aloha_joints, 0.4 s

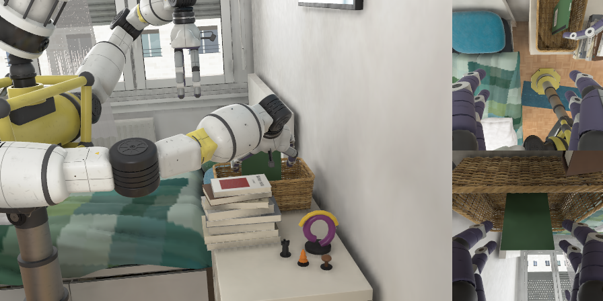R joints 87 -14 -77 44 -62 69 31, 699 411 189, -27 70 -67, -93 -36 0, 172, tips 29 -99 234, 29 99 235, -29 99 235, -29 -99 235. L joints 4 120 29 119 -47 101 -31, 402 517 430, 0 0 -100, 33 -94 0, 202, tips 29 117 235, 29 -117 234, -29 -117 234, -29 117 234. Torso joints 541. Camera 1059 -1249 763, -27 91 -30, 96 27 -6
[0.073, 2.091, 0.514, 2.069, -0.822, 1.763, -0.540, 1.00, 0.029, 0.117, 0.235, 0.029, -0.117, 0.234, -0.029, -0.117, 0.234, -0.029, 0.117, 0.234, 1.517, -0.245, -1.347, 0.775, -1.084, 1.209, 0.545, 0.85, 0.029, -0.099, 0.234, 0.029, 0.099, 0.235, -0.029, 0.099, 0.235, -0.029, -0.099, 0.235, 0.541]

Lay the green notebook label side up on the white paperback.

[0.074, 2.090, 0.514, 2.069, -0.823, 1.764, -0.539, 1.00, 0.029, 0.117, 0.235, 0.029, -0.117, 0.234, -0.029, -0.117, 0.234, -0.029, 0.117, 0.234, 1.510, -0.249, -1.352, 0.777, -1.091, 1.195, 0.548, 0.71, 0.029, -0.085, 0.234, 0.029, 0.083, 0.235, -0.029, 0.083, 0.235, -0.029, -0.083, 0.235, 0.541]
